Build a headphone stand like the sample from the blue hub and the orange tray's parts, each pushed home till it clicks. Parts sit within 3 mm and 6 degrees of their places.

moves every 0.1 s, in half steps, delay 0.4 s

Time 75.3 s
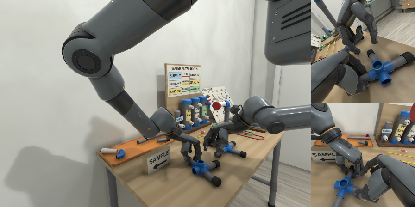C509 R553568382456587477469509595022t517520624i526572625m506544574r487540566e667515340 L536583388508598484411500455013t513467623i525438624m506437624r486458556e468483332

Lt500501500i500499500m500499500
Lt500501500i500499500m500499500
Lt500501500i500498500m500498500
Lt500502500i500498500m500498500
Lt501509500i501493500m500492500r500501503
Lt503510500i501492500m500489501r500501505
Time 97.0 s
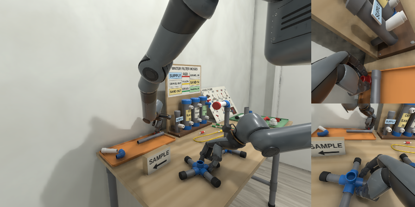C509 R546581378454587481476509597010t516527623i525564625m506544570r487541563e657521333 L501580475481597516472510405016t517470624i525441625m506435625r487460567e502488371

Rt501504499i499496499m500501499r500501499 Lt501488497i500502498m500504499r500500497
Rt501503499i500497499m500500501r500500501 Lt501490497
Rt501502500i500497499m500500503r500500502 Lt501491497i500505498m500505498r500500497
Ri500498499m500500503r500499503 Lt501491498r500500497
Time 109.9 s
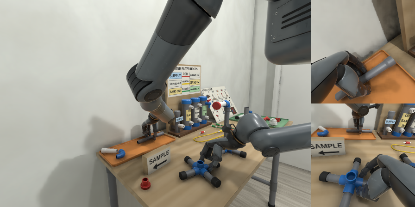C509 R546581378454587481476509597010t517527623i525564625m506544568r487541561e657521333 L493582458504600504564500423033t517478623i526428625m506429625r487460566e495501353

Rt501504499i500496499m500501500 Lt500496500i500505500m500505500
Rt501503500i500497499m500500502r500500502 L500502500t500496500i500505500m500505500
Rm500499503r500499503 Lt500496500i500505500
Rt501502500i500498500m500499504r500499503 Lt500496500i499505500m500504500
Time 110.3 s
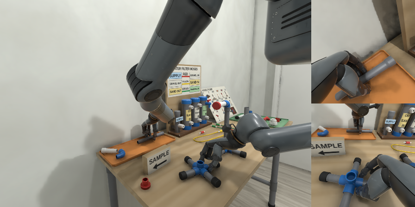C509 R546581378454587481476509597011t516526623i525564625m506544566r487541558e657521333 L493582458504600504564500423026t517475623i525432625m506432624r487460566e495501353

Rr500499503 Lt500501500i499506500m500504500
Rm500500503 Lt501494499i500504499m500502499
Rr500500502 Lt503475491i499512495m500510495r500500498
Rm500500502 Lt506458480i499518491m500516491r500500497
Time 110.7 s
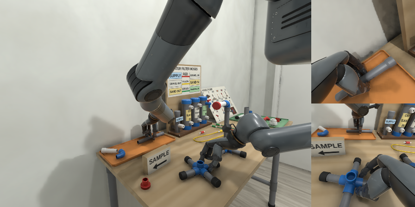C509 R546581378454587481476509597011t517526624i525564625m506543569r487541561e657521333 L493582458504600504564500423018t517472624i525437625m506437624r487460566e495501353

Rr500500502 Lt507454474i498522489m500520489
Lt507456475i498524489m500521489r500500497
Rt500501500i500498499m500500501 Lt507457476r500500497
hold
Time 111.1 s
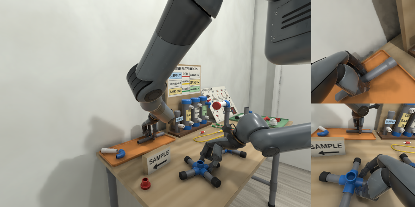C509 R546581378454587481476509597011t517526624i525565626m506543572r487541563e657521333 L493582458504600504564500423014t517470623i525439624m506439623r487459565e495501353

Lr500500497
hold
hold
Lr500499498
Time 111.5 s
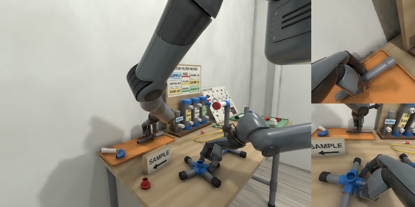C509 R546581378454587481476509597012t517526624i525565625m506543573r487540564e657521333 L493582458504600504564500423013t516469623i525439624m506439624r487459561e495501353

hold
hold
Lr500499498
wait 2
L500494500
L500484500
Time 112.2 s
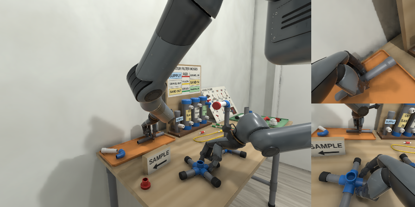C509 R546581378454587481476509597012t517525624i525565625m506543573r487540564e657521333 L493582458504600504564500423013t516469623i525439624m506439624r487458557e495501353

L501464494502500499500
L504446488505500497500
L509430474509500492500
L516420460514498485500
L525418441520498479500e433480415
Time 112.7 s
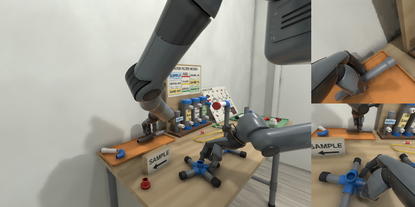C509 R546581379454587481476509597012t517525624i525565625m506543573r487540564e657521333 L493577457505600505564500423013t516469623i525439624m506438624r486458556e492500352

L534422426525498473500e438478400
L538430415530498469500
L541440408530498467500
L545448403532498466500
